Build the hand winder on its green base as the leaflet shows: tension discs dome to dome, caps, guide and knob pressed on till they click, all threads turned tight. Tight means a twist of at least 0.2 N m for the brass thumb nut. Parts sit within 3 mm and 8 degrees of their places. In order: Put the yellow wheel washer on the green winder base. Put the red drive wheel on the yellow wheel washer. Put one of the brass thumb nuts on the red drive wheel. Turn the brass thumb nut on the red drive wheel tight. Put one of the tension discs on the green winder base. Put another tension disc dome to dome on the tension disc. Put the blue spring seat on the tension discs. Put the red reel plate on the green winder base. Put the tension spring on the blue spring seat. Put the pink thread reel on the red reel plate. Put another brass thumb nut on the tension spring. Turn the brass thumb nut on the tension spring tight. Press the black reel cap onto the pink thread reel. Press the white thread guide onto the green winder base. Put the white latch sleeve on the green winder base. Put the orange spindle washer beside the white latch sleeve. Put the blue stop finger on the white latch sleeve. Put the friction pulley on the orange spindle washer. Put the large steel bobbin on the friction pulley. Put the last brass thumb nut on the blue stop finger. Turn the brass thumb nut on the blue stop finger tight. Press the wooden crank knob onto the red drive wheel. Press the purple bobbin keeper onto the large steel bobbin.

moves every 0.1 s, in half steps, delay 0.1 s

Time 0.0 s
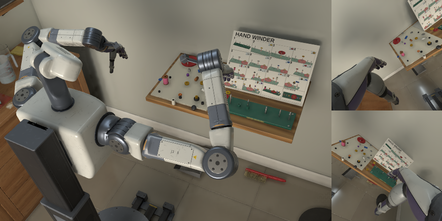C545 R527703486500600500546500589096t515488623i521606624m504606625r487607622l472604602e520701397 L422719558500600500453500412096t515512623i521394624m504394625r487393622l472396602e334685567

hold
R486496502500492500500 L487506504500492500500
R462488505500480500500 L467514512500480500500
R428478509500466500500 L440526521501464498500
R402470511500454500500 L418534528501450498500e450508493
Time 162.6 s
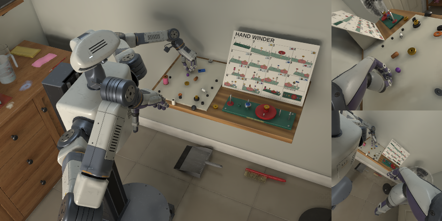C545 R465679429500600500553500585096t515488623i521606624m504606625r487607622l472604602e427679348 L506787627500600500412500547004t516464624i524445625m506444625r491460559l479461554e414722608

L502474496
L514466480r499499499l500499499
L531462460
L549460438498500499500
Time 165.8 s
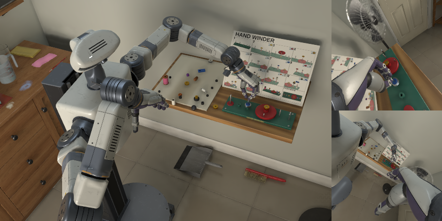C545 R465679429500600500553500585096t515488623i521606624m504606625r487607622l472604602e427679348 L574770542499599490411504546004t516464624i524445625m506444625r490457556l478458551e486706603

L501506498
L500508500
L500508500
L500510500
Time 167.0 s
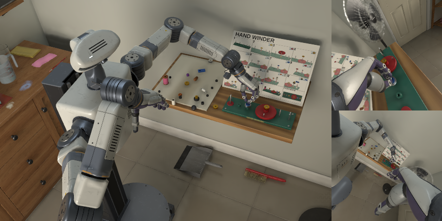C545 R465679429500600500553500585096t515488623i521606624m504606625r487607622l472604602e427679348 L574776542499599489412504547004t516464624i524445625m506444625r490457556l478458551e487707603

L500512500
L500508500t499493498i499504499
Lt500497499i499502499m500502499
Lt500501500i500499500m500499500
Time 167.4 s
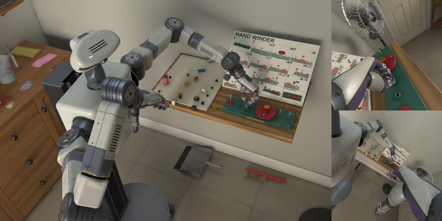C545 R465679429500600500553500585096t515488623i521606624m504606625r487607622l472604602e427679348 L574778542499599489412504547004t516464624i524445625m506444625r490457556l478458551e488707602

Lt500502500i500497500m500497500
Lt500504500i500495500m500495500
Lt500507500i500491500m500492500r500501502l500501501
Lt500504500i500493500r500502506l501502505
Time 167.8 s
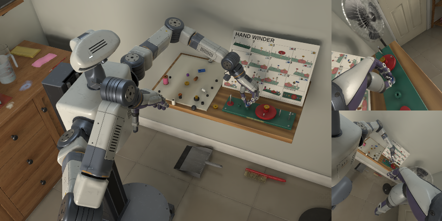C545 R465679429500600500553500585096t515488623i521606624m504606625r487607622l472604602e427679348 L574778542499599489412504547010t516467624i524442625m506441625r490457556l478458551e488707602

Lm500497500r500502504l500501504
Lr500503504l500501503
Lt499500500r500502504l500500502
hold
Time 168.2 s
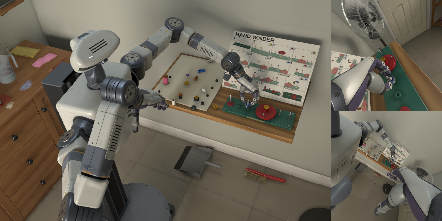C545 R465679429500600500553500585096t515488623i521606624m504606625r487607622l472604602e427679348 L574778542499599489412504547020t516471624i524435625m506435626r490459561l478460555e488707602

Ll500500502
Lr500500502l500500502
hold
L500498500r500499501l500500502
L500490500r500499501l501501502
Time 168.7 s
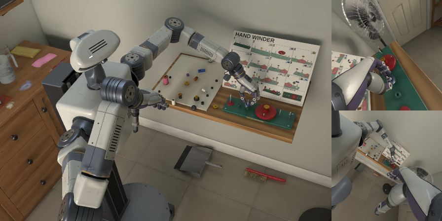C545 R465679429500600500553500585096t515488623i521606624m504606625r487607622l472604602e427679348 L574778542499599489412504547021t515471624i524435625m506436625r490461565l478460558e488707602

L500480500
L500466500
L496458503500502500500
L485456508500510500500
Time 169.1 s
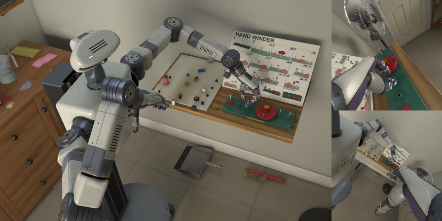C545 R465679429500600500553500585096t515488623i521606624m504606625r487607622l472604602e427679348 L574773542499599489412504547021t515471624i524435625m506436625r490460566l479461560e487707603

L472462515500518500500
L459468524502526501500
L447476529502532501500
L435480535502538501500
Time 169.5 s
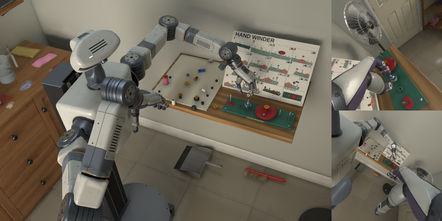C545 R465679429500600500553500585096t515488623i521606624m504606625r487607622l472604602e427679348 L566766546497600490420504560021t515471624i524435625m506436625r490460566l479461560e479706607

Re502500501 L427484542503542499500t500508500i500492500m500491500e441504524
L421488545503542499500e435508523
L413492548503542499500m500493500e429514520
L407498551502542501500e427510519
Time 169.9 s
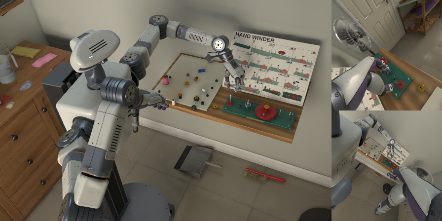C545 R465679429500600500553500585096t515488623i521606624m504606625r487607622l472604602e427679348 L551763555496600493440503580036t515478624i524428625m506427626r490460566l479461560e466707612

L403500554502542501500e425510516
L400502557502542501500e419510513
L396504559503544499500
L396506559501542498500
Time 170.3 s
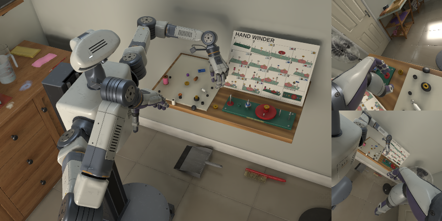C545 R465679429500600500553500585096t515488623i521606624m504606625r487607622l472604602e427679348 L534763565496600496462502592037t515479624i524427625m506427626r490460566l479461560e455708614

L395508561502542501500
L393510560502542501500
L395512561502542501500e428508495
L398512560502542501500e432508493
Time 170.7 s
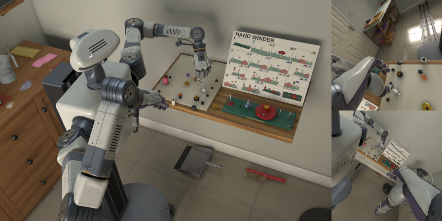C545 R465679429500600500553500585096t515488623i521606624m504606625r487607622l472604602e427679348 L511765578496600498494502600037t515479624i524427625m506427626r490460566l479461560e435710614

L399514559503542499500e434508489
L401514558503544499500
L407516556501542498500
L412518554500542500500
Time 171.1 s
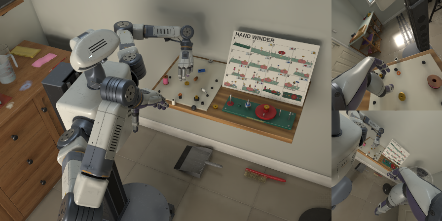C545 R465679429500600500553500585096t515488623i521606624m504606625r487607622l472604602e427679348 L494767588498600499519501598037t515479624i524427625m506427626r490460566l479461560e425711613

L420518552502542501500e460474491
L428518549502540501500e473454495
L437518544503538499500e487438495
L447516538501534498500e491440495
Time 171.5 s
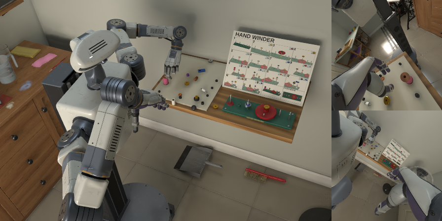C545 R465679429500600500553500585096t515488623i521606624m504606625r487607622l472604602e427680348 L479770598499600500545501589037t515479624i524427625m506427626r490460566l479461560e417707611

L460516531501528498500e497452496
L475512523500520500500
L487508513500512500500
L495506506
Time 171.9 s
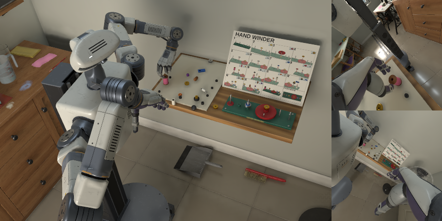C545 R465679429500600500553500585096t515488623i521606624m504606625r487607622l472604602e427679348 L472773603500600500560500580037t515479624i524427625m506427626r490460566l479461560e416697610

hold
hold
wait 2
L500510500
L500520500499502502500
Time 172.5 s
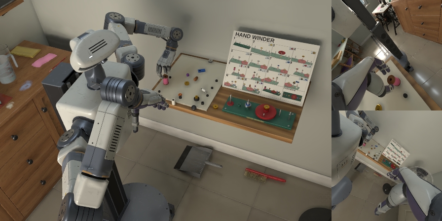C545 R465679429500600500553500585096t515488623i521606624m504606625r487607622l472604602e427679348 L471774604500600500561500579037t515479624i524427625m506427626r490460566l479461560e416697610

L502524501
L502520501
L500520500
L498520499
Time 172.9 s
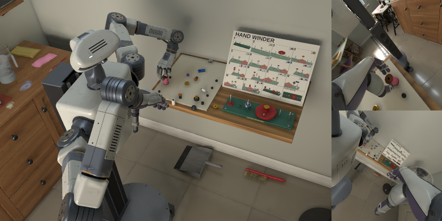C545 R465679429500600500553500585096t515488623i521606624m504606625r487607622l472604602e427679348 L471777604499600500562501579037t515479624i524427625m506427626r490460566l479461560e418698611

L500516500
L502508501
L500504500
hold
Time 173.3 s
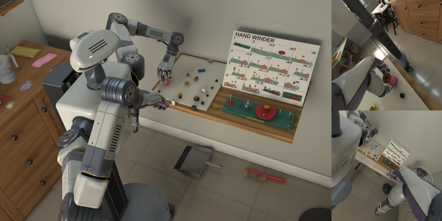C545 R465679429500600500553500585096t515488623i521606624m504606625r487607622l472604602e427679348 L471780604499600500562501579037t515479624i524427625m506427626r490460566l479461560e419699611

Lt500495500i500506500m500505500
hold
Li500506500m500505500
Lt500496501i500506500m500506500
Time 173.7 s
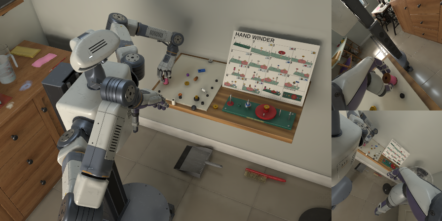C545 R465679429500600500553500585096t515488623i521606624m504606625r487607622l472604602e427679348 L471781604499600500562501579029t515476624i524432626m506431626r490460566l479461560e418699611

Lt500497500i500506500m500505500
Lt500496500i500506500m500506500
Li499502499m500502499
Lt501490498i499503499m500503498r500500498l500500498
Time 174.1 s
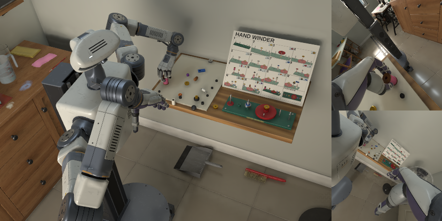C545 R465679429500600500553500585096t515488623i521606624m504606625r487607622l472604602e427679348 L471781604499600500562501579023t515474625i524437626m506435626r490460566l479461560e418699611

Lt502484496i498505498m500505497r500500497l500500497
Lt502484495i499507498m500507497l501500497
Lt501484495i499509497m500508497r500500497l501500497
Lt501485496r500500497
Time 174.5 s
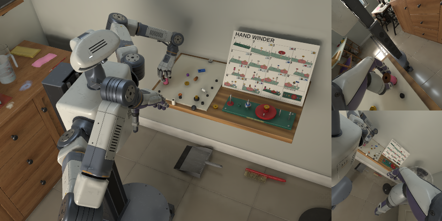C545 R465679429500600500553500585096t515488623i521606624m504606625r487607622l472604602e427679348 L471781604499600500562501579021t515472624i524437626m506435625r491460563l479461557e418699611

Ll500500498
Li498508498r499500497l500500498
hold
Lr500499497l500499498
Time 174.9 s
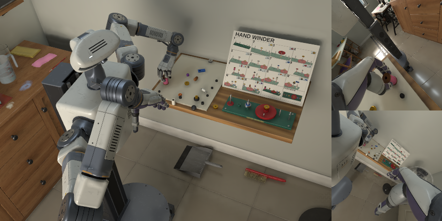C545 R465679429500600500553500585096t515488623i521606624m504606625r487607622l472604602e427679348 L471781604499600500562501579021t514472624i524437625m506435625r490460560l479461555e418699611

L500496500
L500490500
L500482500t502485496r499499499l500499499
L504476497
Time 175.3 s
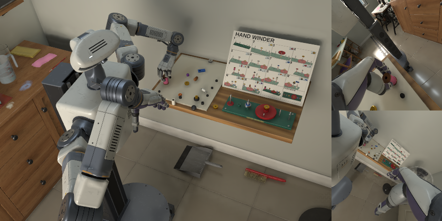C545 R465679429500600500553500585096t515488623i521606624m504606625r487607622l472604602e427679348 L471780604499600500562501579021t514472624i524437626m506435625r491459558l479460553e418699611

L522474487
L545474473r500499499l500499499
L571474457
L587476448
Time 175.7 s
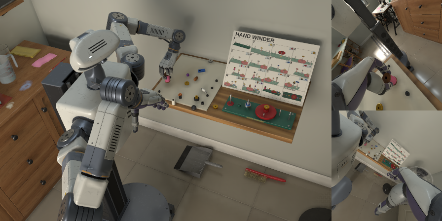C545 R465679429500600500553500585096t515488623i521606624m504606625r487607622l472604602e427679348 L477774600500600500562500579021t515472624i524437626m506435625r490458557l478459552e423698612

L601478437e588520517
L610478432497500501500e603522514
L617478427e614522509
L624480424e623518500
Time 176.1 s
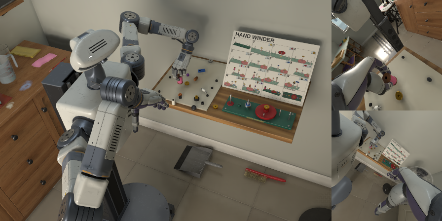C545 R465679429500600500553500585096t515488623i521606624m504606625r487607622l472604602e427679348 L494770590499600499562501579021t515472624i524437626m506435625r490458556l478458551e437701614

L626482423
L625484422497498501500
L622484423
L621484424
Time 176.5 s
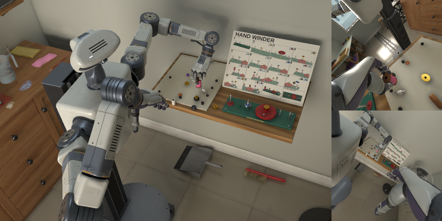C545 R465679429500600500553500585096t515488623i521606624m504606625r487607622l472604602e427679348 L518767575498600498561503579021t515472624i524437626m506435625r490458556l478458551e462704613

L615486428
L608488433
L594490442500500500500
L577492454e573502454
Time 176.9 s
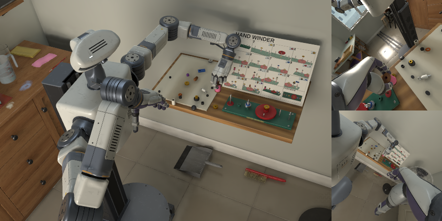C545 R465679429500600500553500585096t515488623i521606624m504606625r487607622l472604602e427679348 L541764560498600497561504579021t515472624i524437626m506435625r490458556l478458551e485706604

L552494468498500499500e552500464
L532496480e531496478
L515498492
L505500498
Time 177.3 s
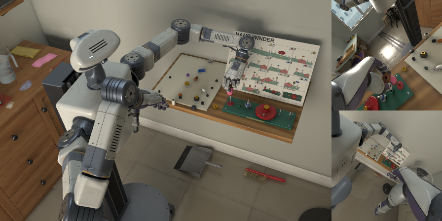C545 R465679429500600500553500585096t515488623i521606624m504606625r487607622l472604602e427679348 L553763553497600497561505579021t515472624i524437626m506435625r490458556l478458551e497707596

hold
hold
L500500500
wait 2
L500500500504500500500
L501500498509500500500
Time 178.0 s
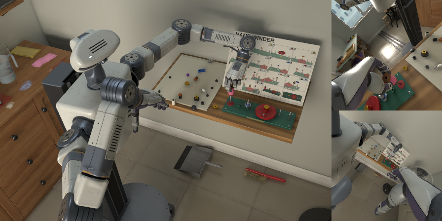C545 R465679429500600500553500585096t515488623i521606624m504606625r487607622l472604602e427679348 L554763552498600497561504579021t515472624i524437626m506435625r490458556l478458551e497706596

L502502496509500500500
L501506498
L500508500502500501500
L499508502
